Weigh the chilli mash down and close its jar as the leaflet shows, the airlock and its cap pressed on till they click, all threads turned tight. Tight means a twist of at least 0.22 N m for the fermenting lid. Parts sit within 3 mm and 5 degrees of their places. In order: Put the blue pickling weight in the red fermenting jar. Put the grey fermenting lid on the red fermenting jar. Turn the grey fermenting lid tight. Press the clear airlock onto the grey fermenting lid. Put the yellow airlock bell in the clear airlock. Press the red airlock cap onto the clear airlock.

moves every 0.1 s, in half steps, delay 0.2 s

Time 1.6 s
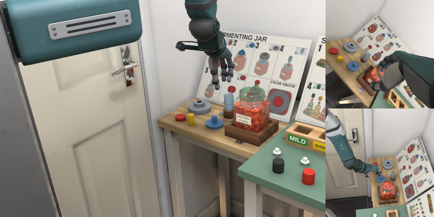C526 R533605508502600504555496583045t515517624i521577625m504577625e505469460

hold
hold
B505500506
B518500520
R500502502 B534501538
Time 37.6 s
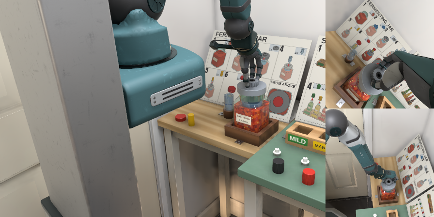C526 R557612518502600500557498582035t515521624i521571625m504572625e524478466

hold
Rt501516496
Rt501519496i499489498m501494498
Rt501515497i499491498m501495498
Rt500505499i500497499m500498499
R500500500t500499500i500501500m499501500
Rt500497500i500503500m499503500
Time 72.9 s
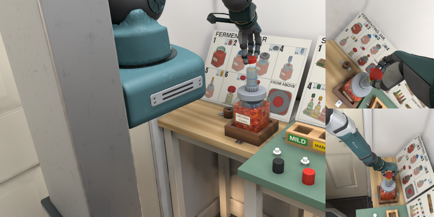C526 R557592517501600501559498581035t515521624i524572625m506572625e517463456

hold
R500512500497500501500
R502526501
R502530501t502532489i497483495m500484494
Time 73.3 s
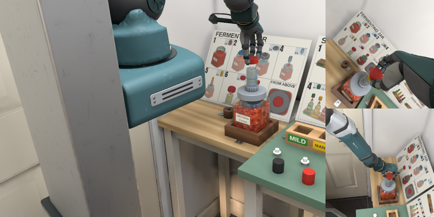C526 R557592517501600501559499581035t515521624i524572625m506572625e517463457

R500526500
R500524500
R500522500
R500520500
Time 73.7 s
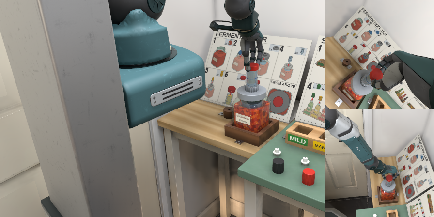C526 R558598517501600500559499581035t515521624i524572625m506572625e520467460

R498520499
R498520499
R499516497497498501500
R499510497
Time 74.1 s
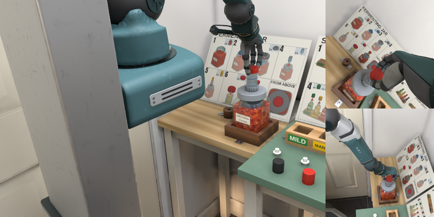C526 R558600518501600501559498581035t514521624i524571625m506571625e520469461

R499502497
R499496497
R499492497
R499492497
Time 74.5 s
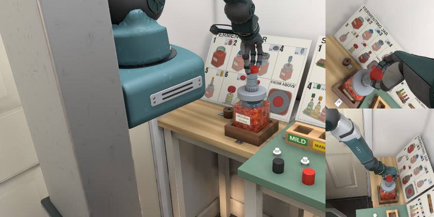C526 R558600517501600500559499581035t515521624i524571625m506571625e520468460

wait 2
Rt501517496i499492498m500492497
R500496500t500499500i500499500m500499500
Rt500498500i500502500m500502500
R499492497t500496500i500504500m500504500
R499480497t500491500i500510500m500510500
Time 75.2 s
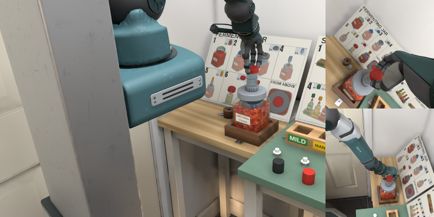C526 R558599518501600500559500581038t515519624i524572625m506572625e520468460

R499464497t500481500i500522500m500521500
R494446489t500485500i500516500m500516500
R485436479t500491500i500508500m500509500
R477432467t500498500
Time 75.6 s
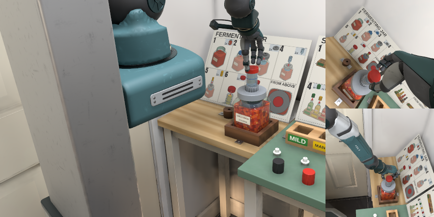C526 R557594517501600500559500581067t515506625i524589626m506588626e517463456

R474434462
R479448468
R487464480
R493482491499500502500
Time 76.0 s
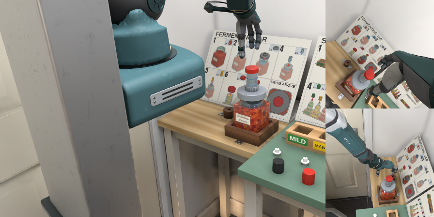C526 R553579510501600500559499581076t515501625i524592626m506592626e509452446

hold
R500500500
hold
R500500500500500500500
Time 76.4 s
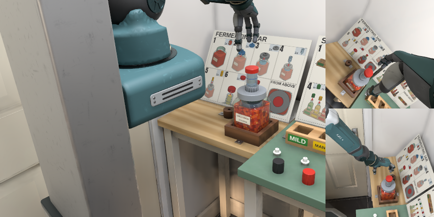C526 R551576508501600500559500581076t515501625i524592626m506592626e508450443

hold
hold
hold
hold
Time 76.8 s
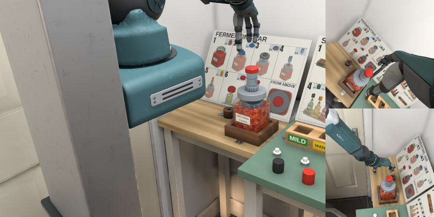C526 R551576508501600500559500581076t515501625i524592626m506592626e508450444

hold
hold
hold
hold
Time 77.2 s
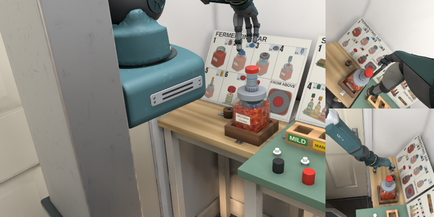C526 R551576508501600500559500581076t515501625i524592626m506592626e508450444

done
